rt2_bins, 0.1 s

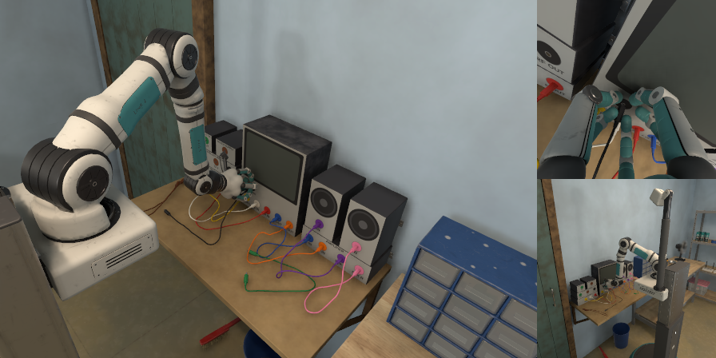R 659 123 124, 89 0 -45, -14 -95 -28, 29, tips 0 -23 146, 19 -6 144, 13 18 146, -13 17 145, -21 -7 145. Base. Camera -96 -623 853, 63 55 -55, 69 -72 7

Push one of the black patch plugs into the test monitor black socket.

0 128 128 129 129 127 127 185 128 128 128 130 127 128 128 128 128 127 129 128 126 127 128 128 128 128
